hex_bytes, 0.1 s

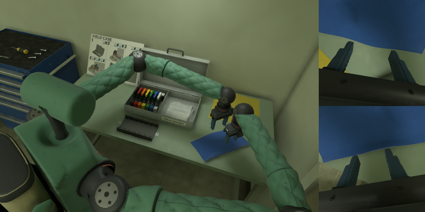R 400 892 715, -1 100 5, 91 -1 41, 48. L 355 893 815, 2 100 -4, -91 0 -41, 67. Base. Camera 1835, 2 68 73, 100 -3 0

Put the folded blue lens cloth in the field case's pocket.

7E77FB8618017FD7F14968138078618008008002EA800800800
